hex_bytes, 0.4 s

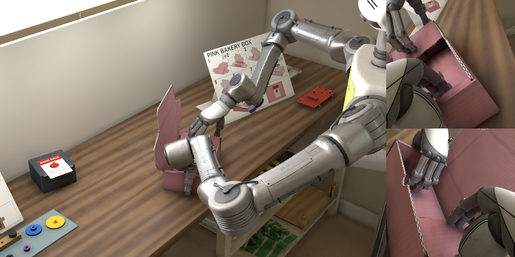R 64 993 1562, -22 98 -1, -80 -18 -57, 74, tips 11 6 134, 25 94 135, 7 99 135, -11 94 131. L 12 1046 1365, 0 100 4, -23 4 -97, 52, tips 13 -17 134, 25 -84 136, 7 -85 136, -11 -85 131. Base. Camera 1063, 1 52 86, 100 -2 0

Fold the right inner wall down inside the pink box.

7CD80C7DB82486B6EE8F981284C80080074780080377380380174E8018008008008008008007F680080080080B7F37ED800800800800800800800800800
